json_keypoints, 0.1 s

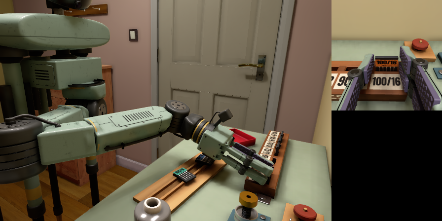R 772 -61 956, 93 -16 -33, -17 -99 0, 39. Base. Camera 734 -570 1226, -35 89 -29, 93 37 1
{"arm": {"points": [660.4, -41.5, 995.5, 777.2, -31.4, 956.3, 767.2, -89.9, 956.4]}, "base": [0.0, 0.0, 0.000]}

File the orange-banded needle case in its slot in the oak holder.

{"arm": {"points": [658.1, -41.0, 997.4, 775.7, -25.5, 958.0, 763.9, -94.7, 958.1]}, "base": [0.0, -0.2, 0.000]}
